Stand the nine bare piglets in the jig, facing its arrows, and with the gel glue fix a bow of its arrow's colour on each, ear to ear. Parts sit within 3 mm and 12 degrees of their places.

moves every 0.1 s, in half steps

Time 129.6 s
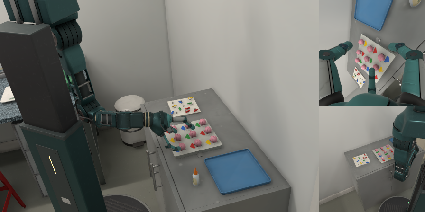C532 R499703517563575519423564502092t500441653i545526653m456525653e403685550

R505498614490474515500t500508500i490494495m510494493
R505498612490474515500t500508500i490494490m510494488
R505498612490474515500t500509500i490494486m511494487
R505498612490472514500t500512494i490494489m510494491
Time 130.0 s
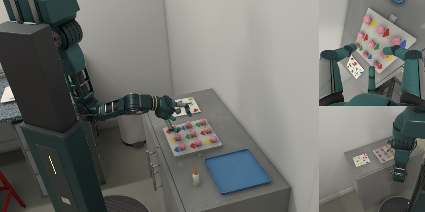C532 R500703541549584523417553482063t500451653i531518643m470517641e401686553

R505498614488472514500t500512490i491495494m509495496
R505498614487474512500t500511487i491495498m508495499
R505498614489476512500t500512490i494497499m505497500
R505500614489478512500t500509494i495497499m505497500
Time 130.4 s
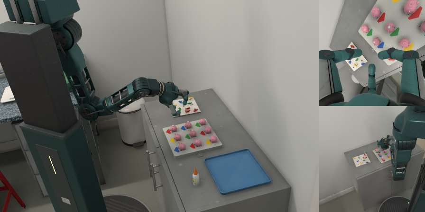C532 R501703566537590523418543462036t500468639i521512637m480511637e405685554

R505500614489478510500t500507498i495497500
R505502614487480510500t500505499
R505504612487482512500t500505500i498499500
R504522606486486518500t500507500
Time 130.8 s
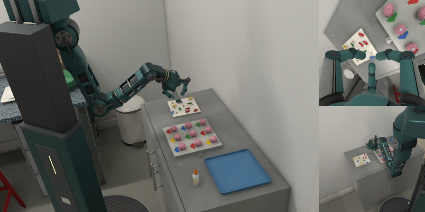C532 R502704590526595518422532447025t500476637i517510637m483510637e415684559

R505544596483492523500t500503499i497498498m503498498
R505560570479498527500t500502500i500500499m501500500
R504564542480502529500t500501500i501500500
R502552518485504522500m499501501
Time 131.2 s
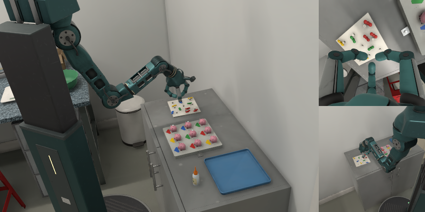C532 R502715605506600505419508442021t500480637i516509636m485509636e426680567

R501534504490504514500
R500514498
R500502500
hold
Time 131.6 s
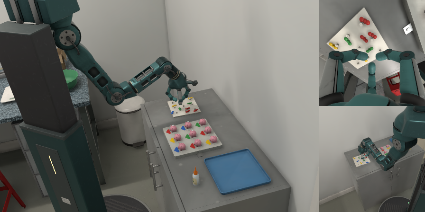C532 R502720605500600500418500443021t500481637i516509636m484509637e429678569

hold
R500514500
R500528498
R498544498
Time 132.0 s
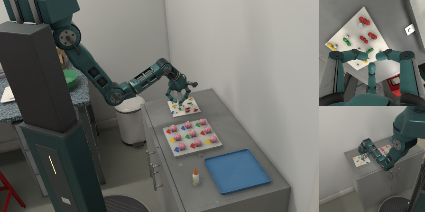C532 R502723605500600500418500443021t500481637i516509636m484509637e428679569

R498552500
R498546500
R500532500
R500522500
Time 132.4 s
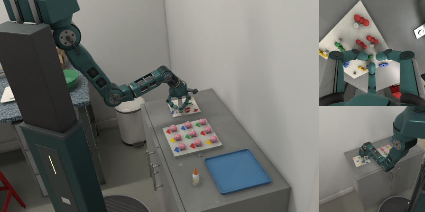C532 R502732605500600500418500443021t500481637i516509636m484509637e427679568

R500518500
hold
hold
Rt500503500i498499500m502499500
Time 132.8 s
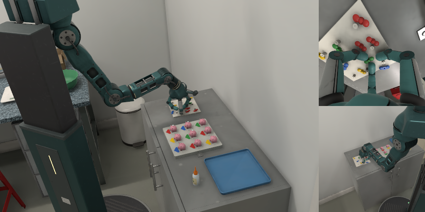C532 R502734605501600500418501443021t500481636i516509636m484509636e427679568

Rt500505500i496498500m504498500
R498506498
Rt500504501i496498501m504498501
Rt500499501i497498501m499500501
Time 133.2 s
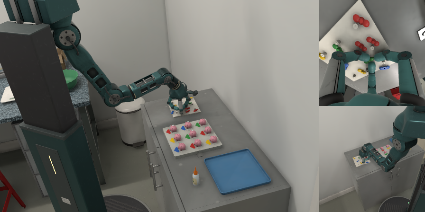C532 R502734605501600500418501443013t500486636i513507636m487507636e427679568

Ri496498500
R498506498498500502500i496497500
Rt500501500i499500500m501499500
Rt500503499i498499498m504498498
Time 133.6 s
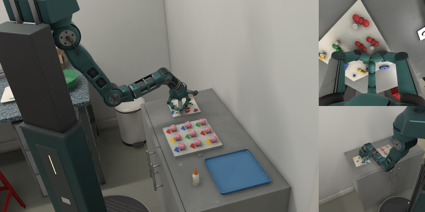C532 R502734605501600500418501443010t500485636i508505636m487507636e427679568

Rt500504498i498499497m505497497
Rm504498498
hold
hold
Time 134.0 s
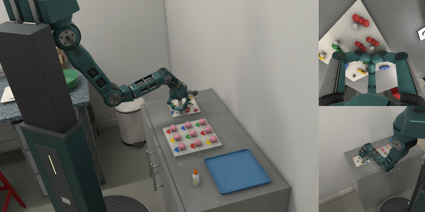C532 R502734605500600500418500443007t500487635i507504634m488507635e427679568

R500496500
R500484498
R500470498503500495500
R499458496505500489500
